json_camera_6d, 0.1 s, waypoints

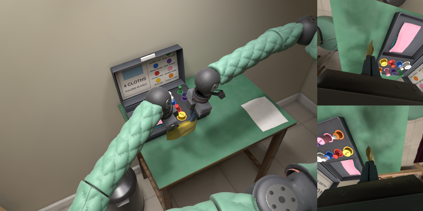R 138 51 1046, -15 67 73, 41 71 -57, 2. L 51 86 1024, 25 51 82, -42 -71 56, 2. Camera 959, -9 -67 -73
{"right": {"position": [0.138, 0.051, 1.046], "rotation": [0.897, -0.213, 0.387, 0.414, 0.712, -0.568], "gripper": 0.002}, "left": {"position": [0.051, 0.086, 1.024], "rotation": [-0.873, 0.486, -0.034, -0.418, -0.712, 0.564], "gripper": 0.002}}

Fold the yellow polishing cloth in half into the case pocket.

{"right": {"position": [0.088, 0.059, 1.040], "rotation": [0.898, -0.209, 0.387, 0.413, 0.703, -0.579], "gripper": 0.000}, "left": {"position": [0.000, 0.095, 1.017], "rotation": [-0.871, 0.490, -0.036, -0.418, -0.702, 0.576], "gripper": 0.000}}
